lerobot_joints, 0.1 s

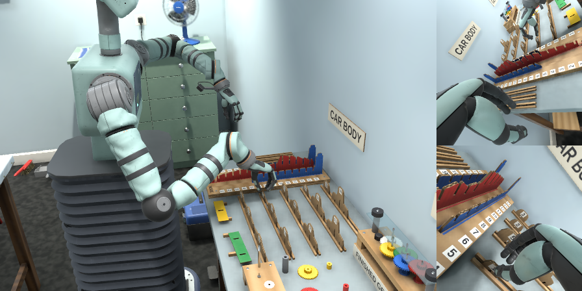R joints 20 27 -27 113 38 -94 63, 468 -164 33, 4 0 -100, 100 8 4, 12, tips 13 27 105, 18 52 105, 4 52 105. L joints 52 78 -59 128 78 -53 37, 408 193 137, 0 0 -100, -70 72 0, 30, tips 12 -18 105, 18 -60 106, 4 -61 105. Torso joints 285. Base. Camera 265 -1309 751, 5 90 -43, 100 -8 -5
{"right_j1.pos": 19.9, "right_j2.pos": 26.7, "right_j3.pos": -26.6, "right_j4.pos": 112.8, "right_j5.pos": 38.0, "right_j6.pos": -94.1, "right_j7.pos": 63.3, "right_grip.pos": 15, "right_thumb_x.pos": 12.8, "right_thumb_y.pos": 26.8, "right_thumb_z.pos": 104.9, "right_index_x.pos": 17.7, "right_index_y.pos": 51.7, "right_index_z.pos": 105.0, "right_middle_x.pos": 3.5, "right_middle_y.pos": 52.0, "right_middle_z.pos": 105.4, "left_j1.pos": 51.9, "left_j2.pos": 78.2, "left_j3.pos": -59.3, "left_j4.pos": 128.4, "left_j5.pos": 78.2, "left_j6.pos": -53.0, "left_j7.pos": 36.8, "left_grip.pos": 37, "left_thumb_x.pos": 12.5, "left_thumb_y.pos": -18.0, "left_thumb_z.pos": 104.8, "left_index_x.pos": 17.9, "left_index_y.pos": -60.2, "left_index_z.pos": 106.0, "left_middle_x.pos": 3.6, "left_middle_y.pos": -60.5, "left_middle_z.pos": 105.5, "t1.pos": 285.3, "forward.pos": 0.0, "left.pos": 0.0, "turn_left.pos": 0.0}

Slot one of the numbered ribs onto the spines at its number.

{"right_j1.pos": 19.3, "right_j2.pos": 26.9, "right_j3.pos": -27.4, "right_j4.pos": 111.1, "right_j5.pos": 36.6, "right_j6.pos": -90.9, "right_j7.pos": 62.2, "right_grip.pos": 15, "right_thumb_x.pos": 12.8, "right_thumb_y.pos": 26.8, "right_thumb_z.pos": 104.9, "right_index_x.pos": 17.7, "right_index_y.pos": 52.5, "right_index_z.pos": 104.8, "right_middle_x.pos": 3.6, "right_middle_y.pos": 52.6, "right_middle_z.pos": 105.0, "left_j1.pos": 51.9, "left_j2.pos": 78.2, "left_j3.pos": -59.3, "left_j4.pos": 128.4, "left_j5.pos": 78.2, "left_j6.pos": -53.0, "left_j7.pos": 36.8, "left_grip.pos": 37, "left_thumb_x.pos": 12.2, "left_thumb_y.pos": -18.1, "left_thumb_z.pos": 104.8, "left_index_x.pos": 17.9, "left_index_y.pos": -60.3, "left_index_z.pos": 106.0, "left_middle_x.pos": 3.9, "left_middle_y.pos": -60.9, "left_middle_z.pos": 105.4, "t1.pos": 285.3, "forward.pos": 0.0, "left.pos": -0.1, "turn_left.pos": 0.0}
